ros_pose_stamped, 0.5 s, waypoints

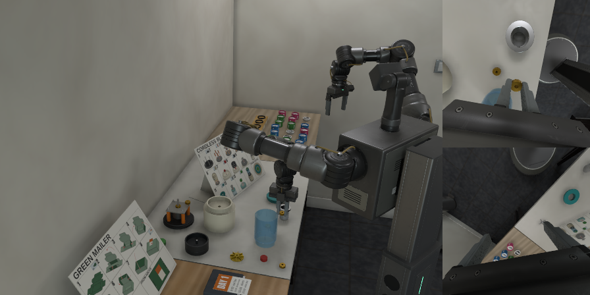R 517 -327 381, 0 0 -100, 0 100 0, 110. L 357 185 89, 0 0 -100, -89 -45 0, 20. Base. Camera -686 1350 1092, 71 -57 -42, -63 -78 0
right_pose: {position: {x: 0.5173, y: -0.3267, z: 0.3812}, orientation: {x: 0.000, y: -1.000, z: 0.000, w: 0.000}}
right_gripper: {position: 0.1100}
left_pose: {position: {x: 0.3570, y: 0.1847, z: 0.0894}, orientation: {x: -0.853, y: 0.522, z: -0.002, w: 0.000}}
left_gripper: {position: 0.0203}
base: {forward: 0.0000, left: 0.0000, turn_left: 0.000}

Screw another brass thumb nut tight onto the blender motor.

right_pose: {position: {x: 0.5174, y: -0.3266, z: 0.3813}, orientation: {x: 0.000, y: -1.000, z: 0.000, w: 0.000}}
left_pose: {position: {x: 0.3576, y: 0.1847, z: 0.0949}, orientation: {x: -0.861, y: 0.508, z: -0.002, w: 0.000}}
left_gripper: {position: 0.0004}
base: {forward: 0.0002, left: 0.0000, turn_left: 0.000}
